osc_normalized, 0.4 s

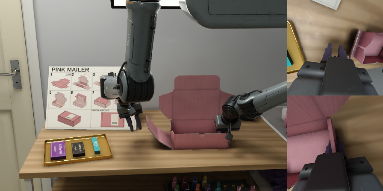R 450 -111 23, 56 -2 -83, -3 -100 0, 14. L 446 263 74, 22 -26 -94, -2 -97 26, 24. Base. Camera -871 299 655, 95 -5 -32, -5 -100 0

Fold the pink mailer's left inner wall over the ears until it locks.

[0.000, 0.000, 0.000, 0.000, 0.000, 0.000, 0.76, -0.008, -0.249, 0.156, 0.010, 0.003, 0.001, -0.18, 0.000, 0.000, 0.000]
